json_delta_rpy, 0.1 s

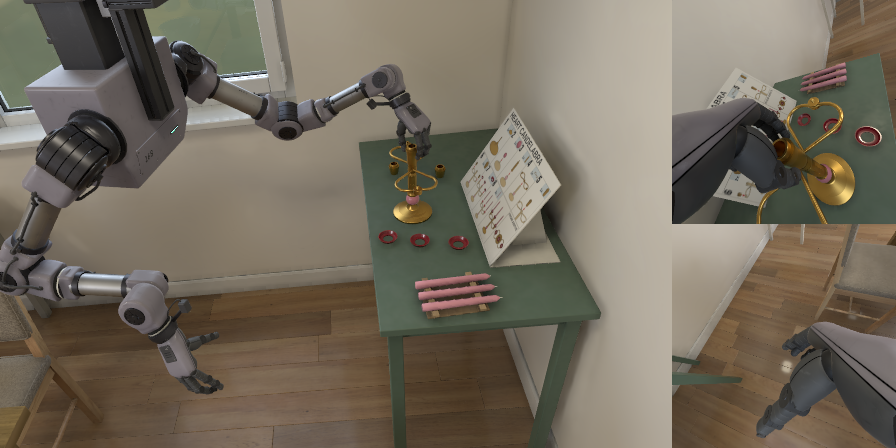R 242 -297 70, 36 55 -75, 26 -84 -49, 96, tips 15 -12 123, 26 105 124, 5 106 125, -16 106 122, -40 102 103. L 611 400 228, -1 1 -100, -81 58 1, 43, tips 15 -18 124, 23 -77 125, 5 -76 125, -11 -41 62, -27 -39 56. Base. Camera 785 -926 1033, -25 74 -62, 97 23 -10

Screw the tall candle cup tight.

{"left": {"position": {"x": -0.1, "y": -0.2, "z": -0.3}, "rotation": {"roll": 0.0, "pitch": -0.3, "yaw": 10.1}, "grip": 0.44, "little": {"little_x": 0.2, "little_y": 0.6, "little_z": 1.1}}}
